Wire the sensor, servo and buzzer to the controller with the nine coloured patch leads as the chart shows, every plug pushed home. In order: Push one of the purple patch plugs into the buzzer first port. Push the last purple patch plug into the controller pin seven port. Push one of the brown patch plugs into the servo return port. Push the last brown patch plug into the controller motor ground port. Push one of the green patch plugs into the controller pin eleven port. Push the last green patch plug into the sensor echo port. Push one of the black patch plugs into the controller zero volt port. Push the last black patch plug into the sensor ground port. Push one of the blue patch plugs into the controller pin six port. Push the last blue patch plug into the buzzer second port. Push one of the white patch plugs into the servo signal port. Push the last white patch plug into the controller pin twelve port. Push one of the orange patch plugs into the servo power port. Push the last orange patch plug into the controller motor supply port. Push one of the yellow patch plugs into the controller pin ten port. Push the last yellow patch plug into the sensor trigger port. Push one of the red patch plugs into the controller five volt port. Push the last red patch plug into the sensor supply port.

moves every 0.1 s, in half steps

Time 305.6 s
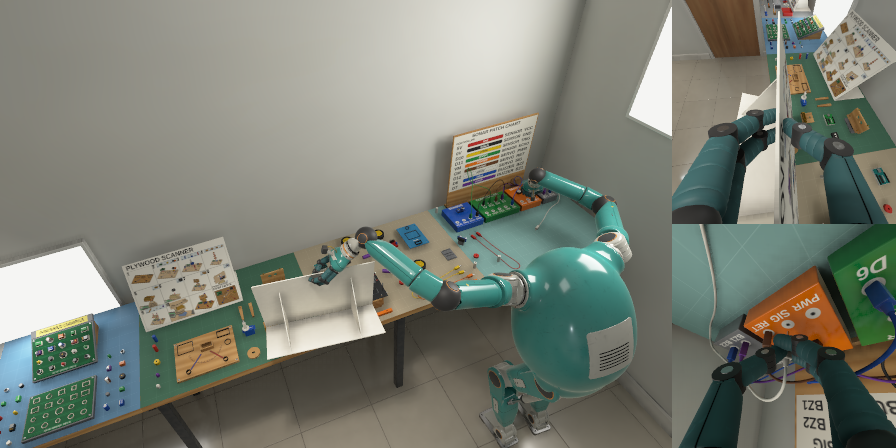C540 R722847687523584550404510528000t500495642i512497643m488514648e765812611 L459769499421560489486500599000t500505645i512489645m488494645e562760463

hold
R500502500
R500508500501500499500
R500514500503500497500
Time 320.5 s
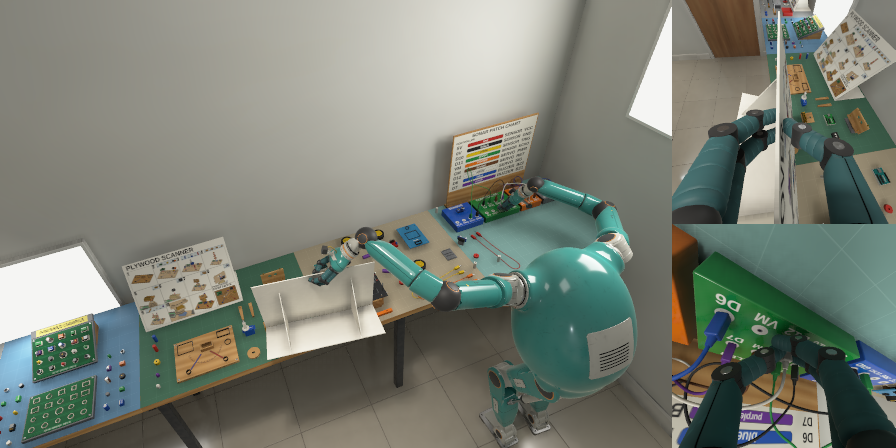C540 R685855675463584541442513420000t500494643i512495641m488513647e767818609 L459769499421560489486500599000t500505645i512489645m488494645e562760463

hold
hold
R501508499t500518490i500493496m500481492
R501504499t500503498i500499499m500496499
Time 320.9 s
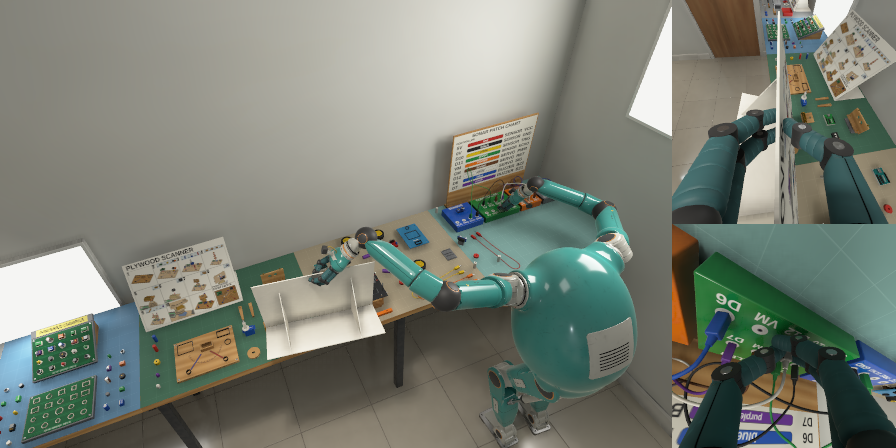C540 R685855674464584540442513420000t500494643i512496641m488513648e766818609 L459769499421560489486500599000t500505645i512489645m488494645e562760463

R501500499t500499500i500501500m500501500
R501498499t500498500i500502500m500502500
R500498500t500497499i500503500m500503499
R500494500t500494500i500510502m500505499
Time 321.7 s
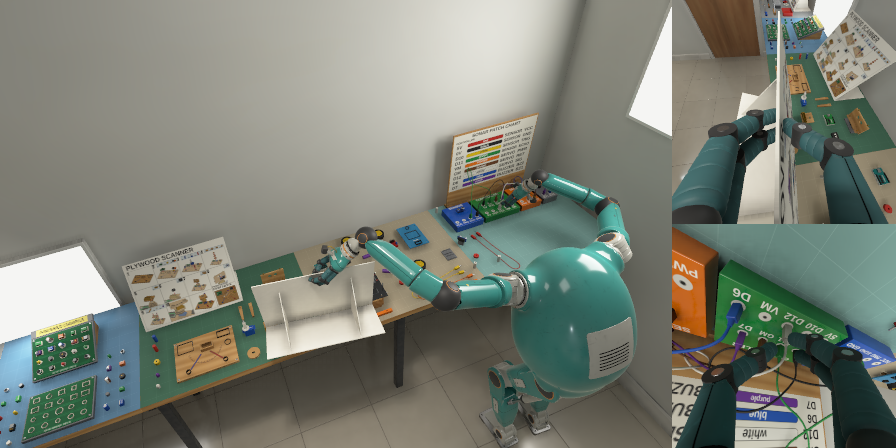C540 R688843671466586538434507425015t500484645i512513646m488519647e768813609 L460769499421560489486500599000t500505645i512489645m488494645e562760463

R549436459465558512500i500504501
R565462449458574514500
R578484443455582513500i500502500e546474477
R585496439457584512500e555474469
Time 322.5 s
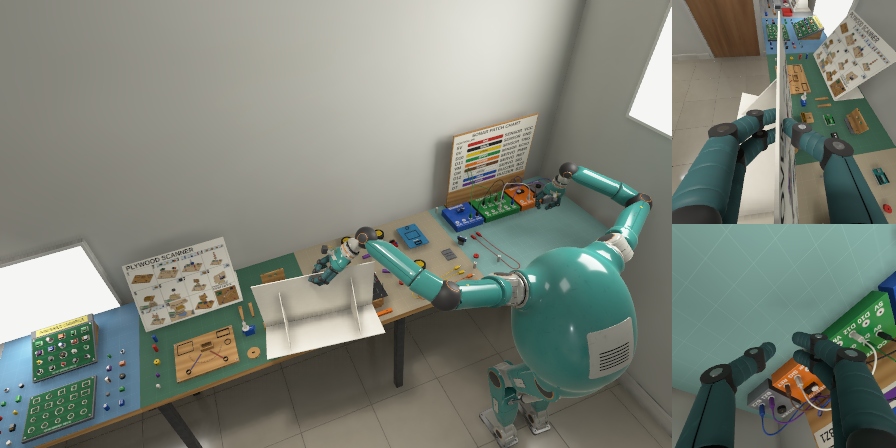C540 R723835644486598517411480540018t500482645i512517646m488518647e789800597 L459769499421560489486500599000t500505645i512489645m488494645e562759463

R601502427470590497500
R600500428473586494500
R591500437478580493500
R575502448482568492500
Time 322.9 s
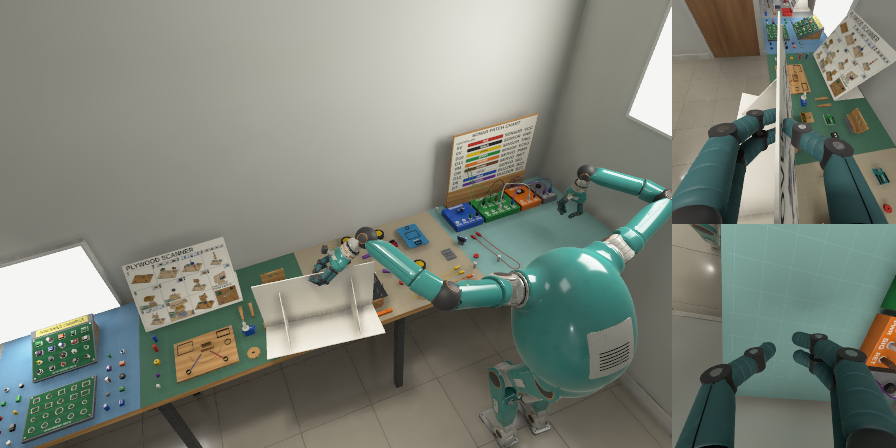C540 R743835629497600505451494587018t500482645i512517646m488518647e801783579 L460769499421560489486500599000t500505645i512489645m488494645e562759463

R553502463486550494500
R532500476492536497500
R516500488496520498500
hold
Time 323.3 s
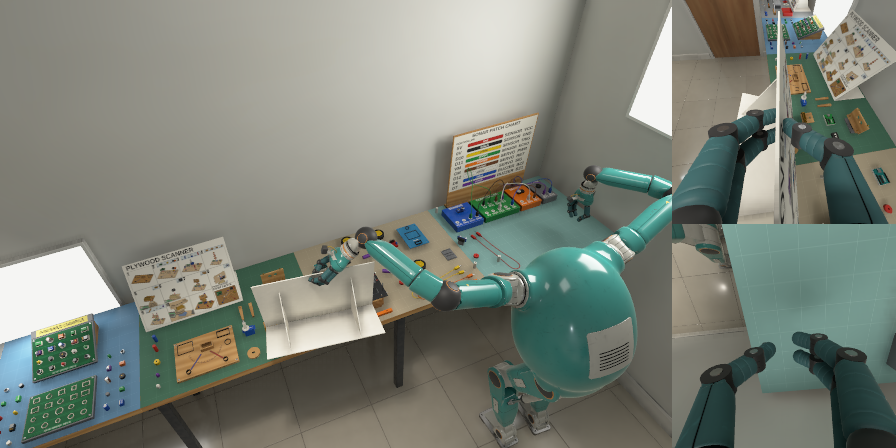C540 R749835625500600501472499596018t500482645i512517646m488518647e801771571 L459769499421560489486500599000t500505645i512489645m488494645e562759463

hold
hold
hold
B500501500
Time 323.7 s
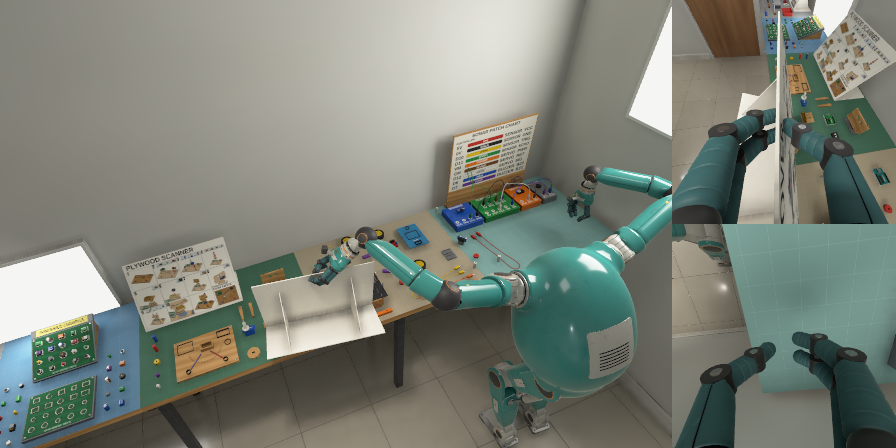C540 R749835625500600500472499596018t500482645i512517646m488518647e802771571 L460769499421560489486500599000t500505645i512489645m488494645e562759463

B500504500
B499507500
B499509500
B499511500
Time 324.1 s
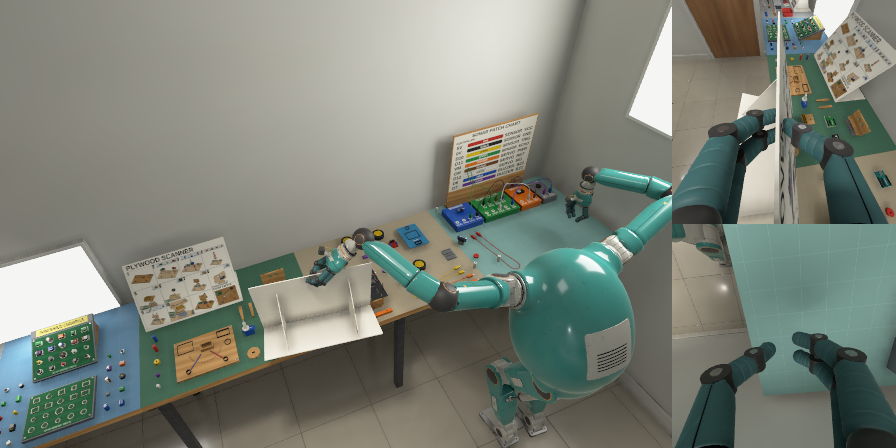C540 R746835623500600500472499596018t500482645i512517646m488518647e799771570 L457769497421561489486500599000t500505645i512489645m488494645e559759462

B499513500
B498516500
R500500500 B498518500
B498521500
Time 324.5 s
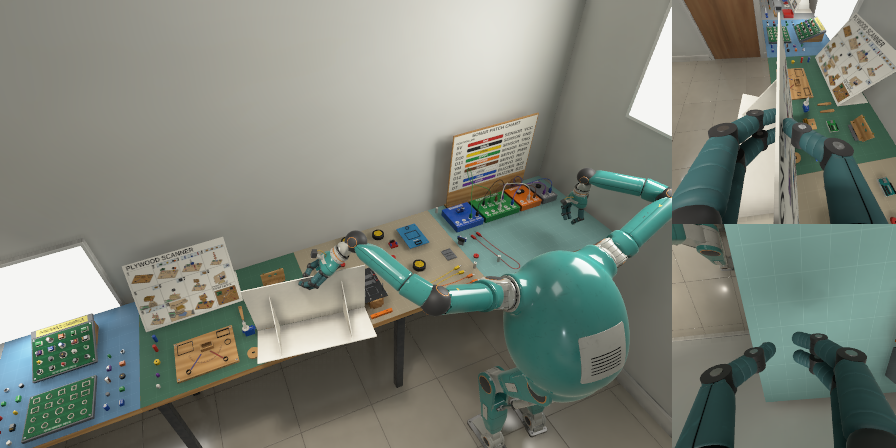C540 R740835620500600500472499596018t500482645i512517646m488518647e793771567 L450769494421560489486500599000t500505645i512489645m488494645e553759459

B497523499
B497525499
B497526500
B497528500
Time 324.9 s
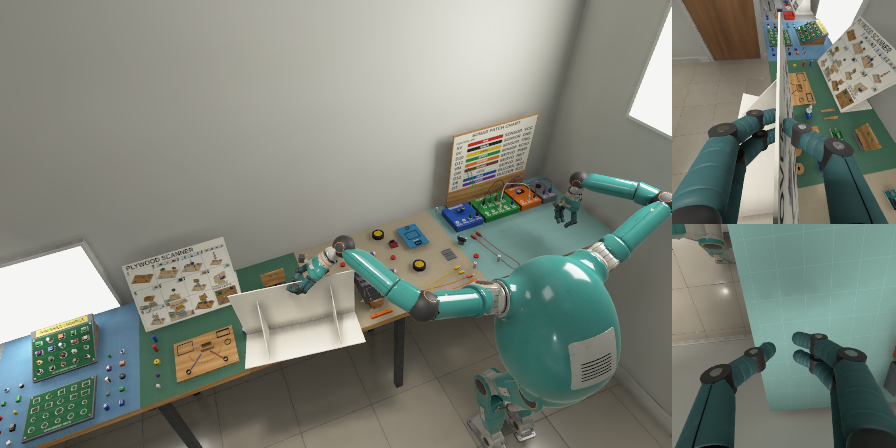C540 R731835616500600500472499596018t500482645i512517646m488518647e784771563 L441769491421560489486500599000t500505645i512489645m488494645e543759455

B497531500
B497532500
B497533500
B496535499
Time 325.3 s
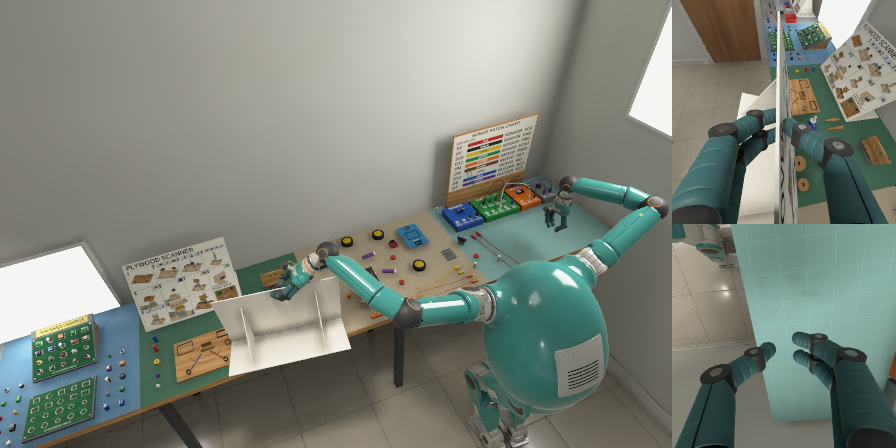C540 R717835610500600500472499596018t500482645i512517646m488518647e771771557 L427769484421561489486500599000t500505645i512489645m488493645e531759449

B496536499
B496537500
B496538500
B496539500
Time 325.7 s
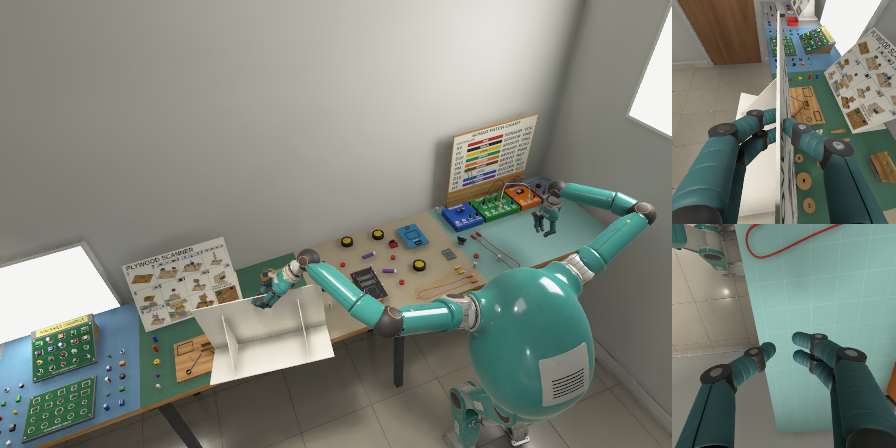C540 R704835604500600500472499596018t500482645i512517646m488518647e756771550 L414769479421561489486500599000t500505645i512489645m488493645e516759442

B496539500
B496539500
B496540499
B496540499
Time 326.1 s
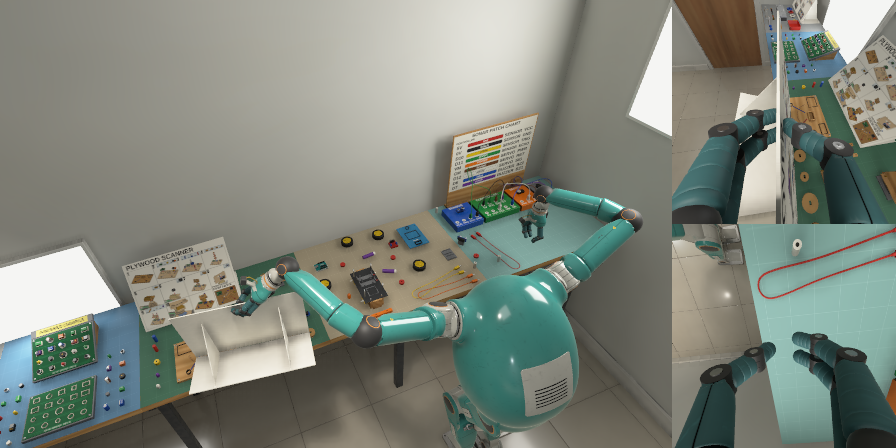C540 R687835596500600500472499596018t500482645i512517646m488518647e740771543 L396769471421560489487500599000t500505645i512489645m488493645e500759435

B495540500
B495540500
B496540500
B496539499
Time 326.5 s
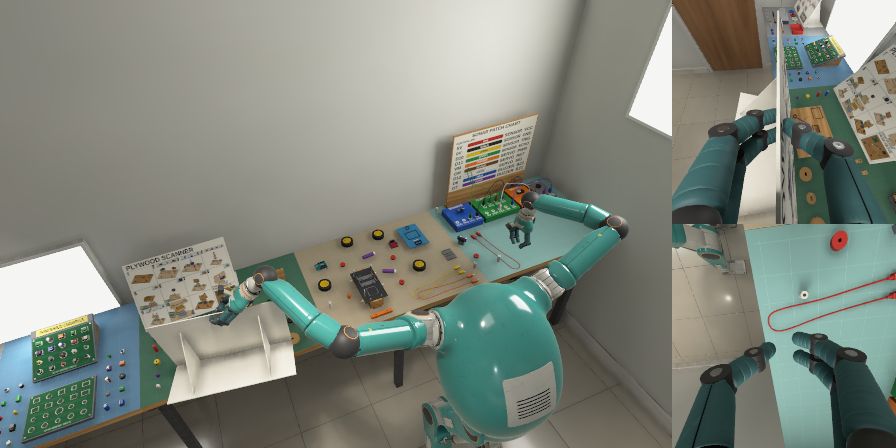C540 R671835588500600501472499596018t500482645i512517646m488518647e725771535 L380769463421560489487500599000t500505645i512489645m488493645e484759428

B496539499
B496537500
B496536500
B496536500
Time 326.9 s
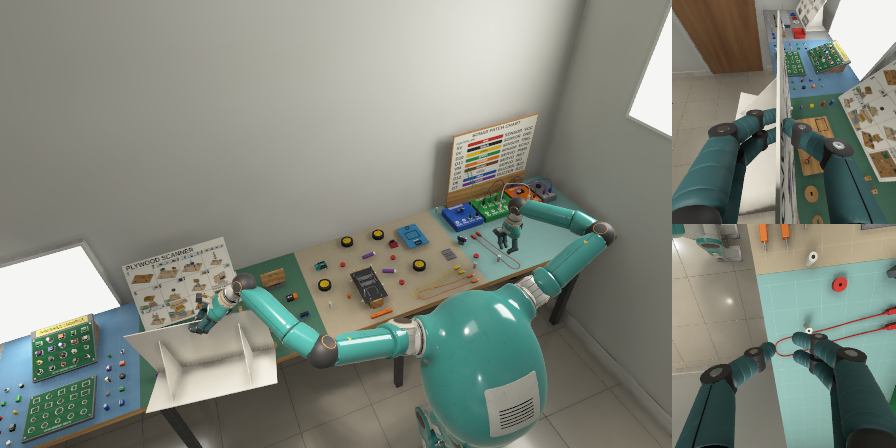C540 R656835581500600500472499596018t500482645i512517646m488518647e710771528 L365769457421560490487500599000t500505645i512489645m488493645e469759421

B497534500
B497532500
B497531499
B496530499
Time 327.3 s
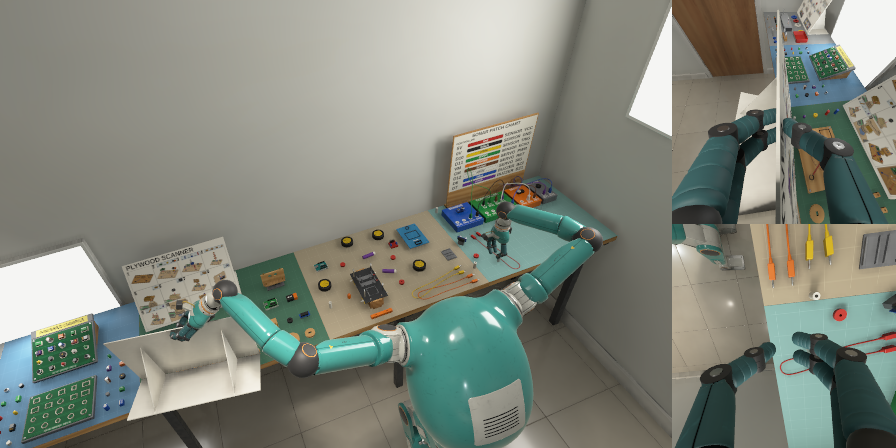C540 R643835575500600500473500596018t500482645i512517646m488518647e697771522 L353769452421560490487500599000t500505645i512489645m488493645e456759416

B497528500
B497526500
B498524500
B498521500
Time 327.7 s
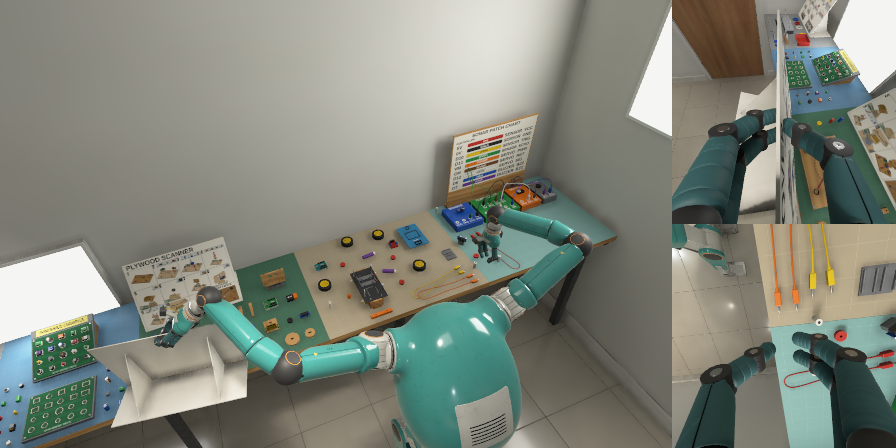C540 R634835571500600500473499596018t500482645i512517646m488518647e686771517 L343769447421561490487500599000t500505645i512490645m488493645e445759411

B498519500
B498517500
B498515500
B499512500
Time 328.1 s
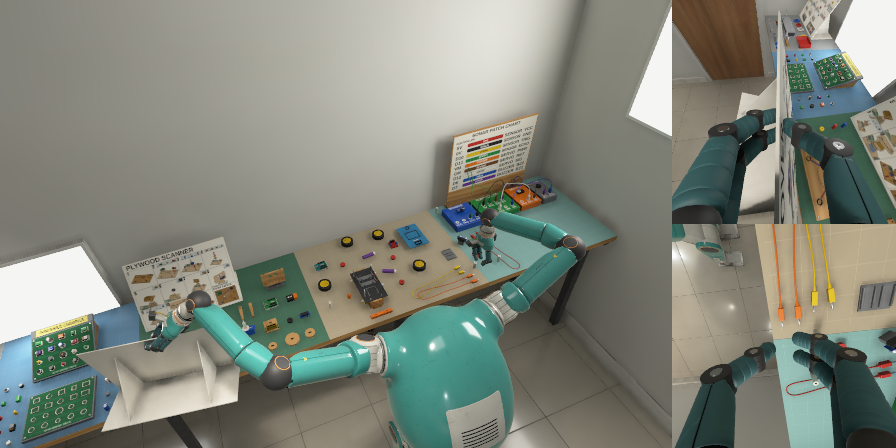C540 R626835568500600500473499596018t500482645i512517646m488518647e679771514 L336769444421561490487500599000t500505645i512489645m488494645e438759408

B499510500
B499507500
B499505500
hold
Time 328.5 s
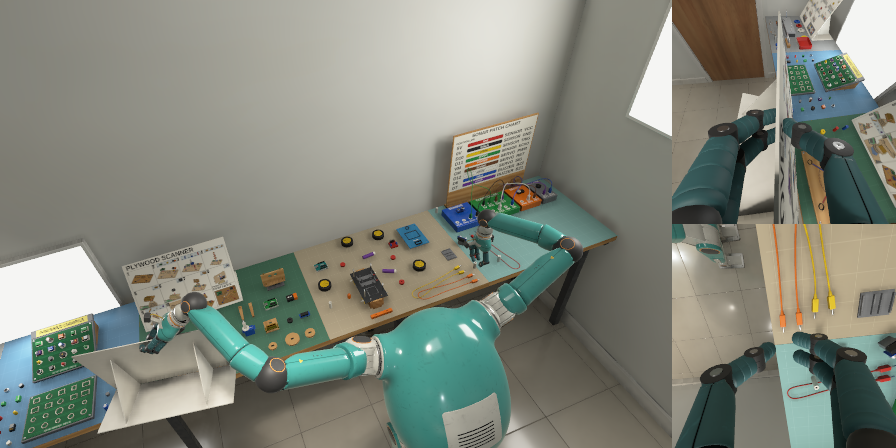C540 R624835566500600500473499596018t500482645i512517646m488518647e676771513 L333769443421560490487500599000t500505645i512489645m488494645e435759406

hold
hold
hold
hold
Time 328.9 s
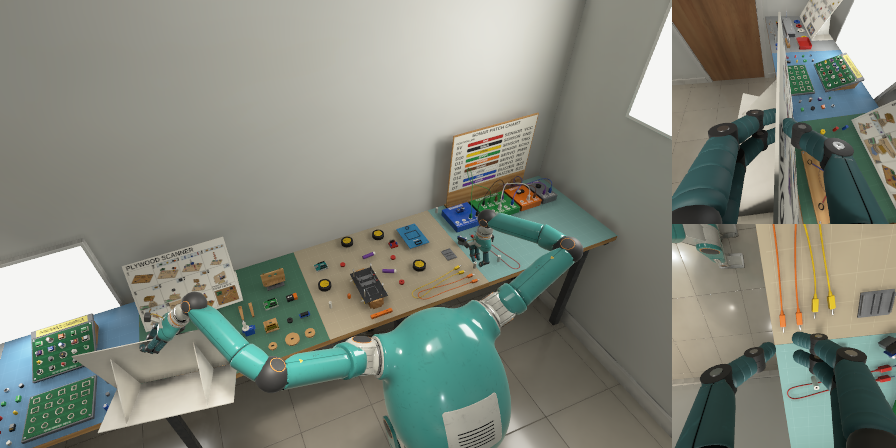C540 R624835567500600500473499596018t500482645i512517646m488518647e676771513 L333769443421560490487500599000t500505645i512489645m488494645e435759406

R499522499500498500500
R497546497
R497566497500498500500
R497574500500496500500
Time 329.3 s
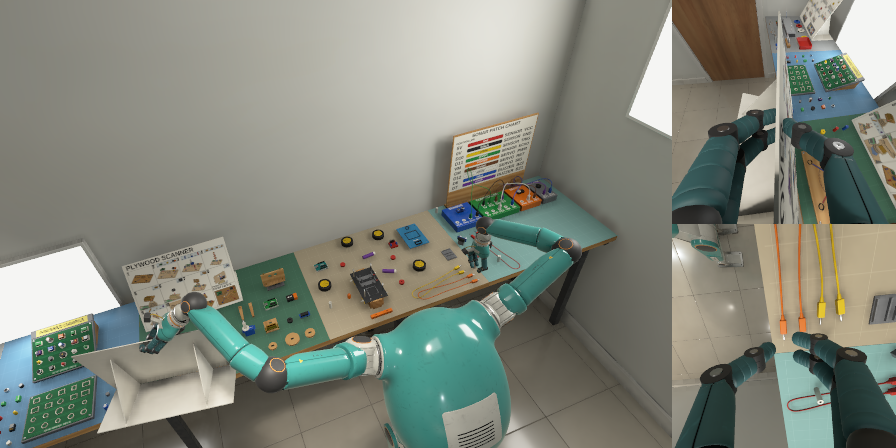C540 R623846566500600500471500596018t500482645i512517646m488518647e676774514 L333769443421560490487500599000t500505645i512489645m488494645e435759406

R497576500
R499570499
R501560499
R500548500
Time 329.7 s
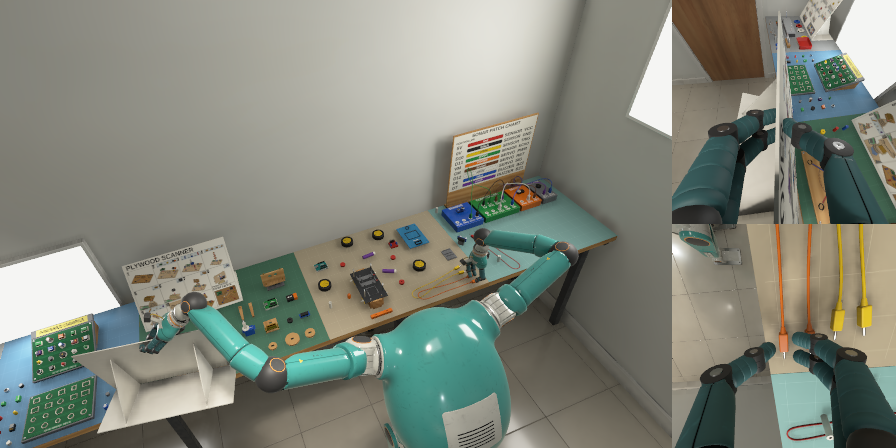C540 R623860566500600500470500595018t500482645i512517646m488518647e677782517 L333769443421560490487500599000t500505645i512489645m488494645e435759406

R500536500
R500524500
R500510500
hold
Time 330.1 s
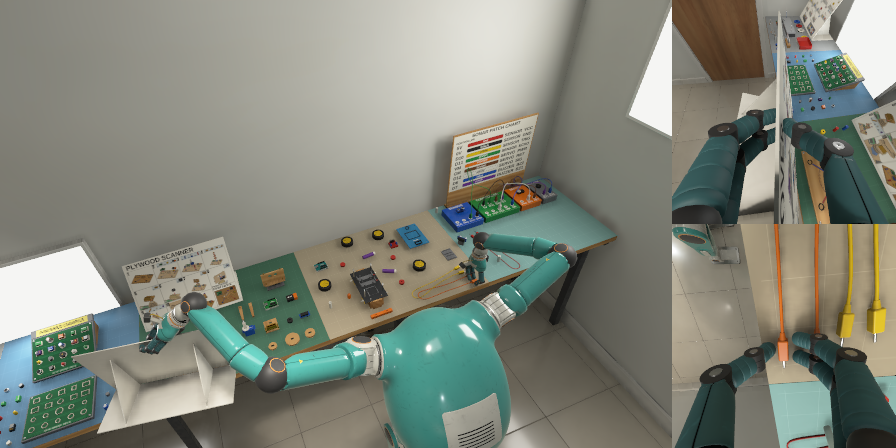C540 R623864566500600501470499595018t500482645i512517646m488517647e677785518 L333769443421560490487500599000t500505645i512489645m488494645e435759406

hold
Rt500504500i500497500m500496500
Ri500496500m500495500
Rt500505500
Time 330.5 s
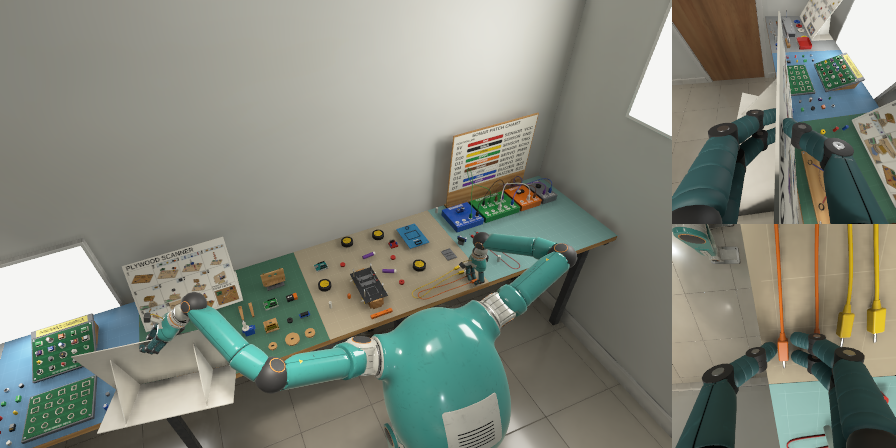C540 R623864566500600501470499595013t500484645i512514646m488515647e677785518 L333769443421560490487500599000t500505645i512489645m488494645e435759406

Rt500505500i500496500m500495500
Rt500505500i500496500m500495500
Rt500501500i500496500m500495500
Rt500507497i500496498m500495498
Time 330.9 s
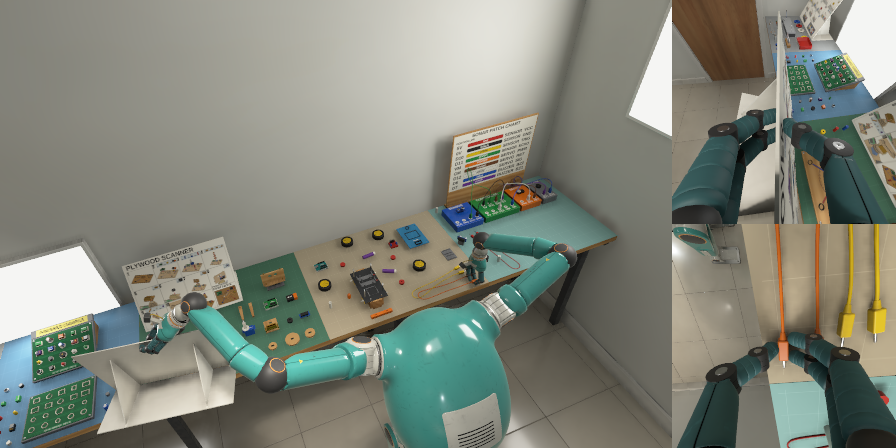C540 R623864566500600500470500595009t500485646i512512647m488512647e677785518 L333769443421560490487500599000t500505645i512489645m488494645e435759406

Rt500519490i500487494m500486493
Rt500531482i500478489m500478488
Rt500532480i500476487m500476487
R500500500
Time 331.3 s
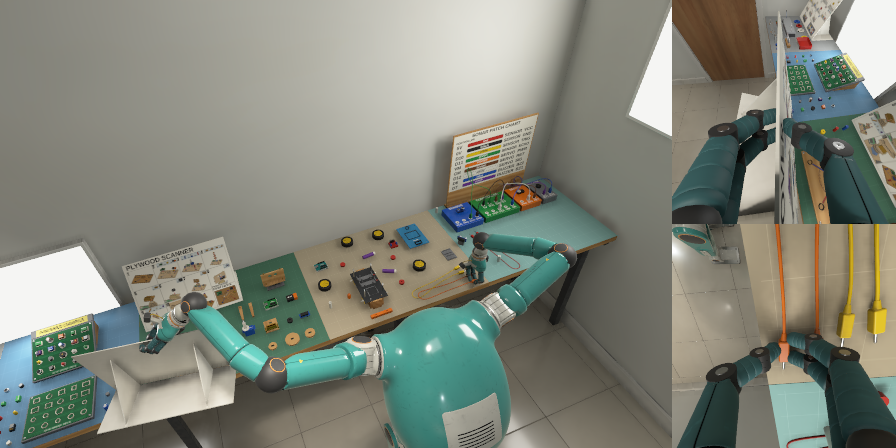C540 R623864566500600501470499595005t500489644i512511646m488510646e677785519 L333769443421560490487500599000t500505645i512489645m488494645e435759406

R500480500t500530481m500476487
R499454499i500475487
R489428497500496500500t500525486i500479490m500480490
R475418493500490500500t500521489i500482492m500483492
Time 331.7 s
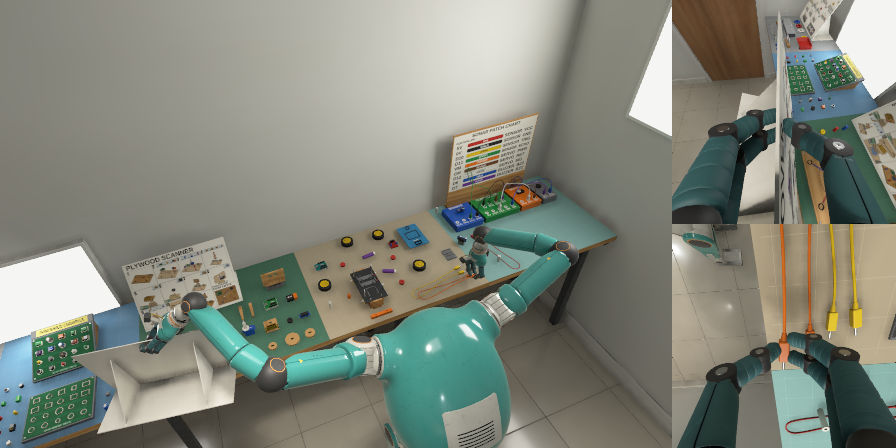C540 R621853566500600501468499595005t500489644i512511646m488510646e677781517 L333769443421560490487500599000t500505645i512489645m488494645e435759406

R461416490500476500500
R452424489500462500500t500524486i500480490m500480490
R448428488501452501500t500527484i500477488m500478488
R446434485504448504500t500530482i500475487m500476487
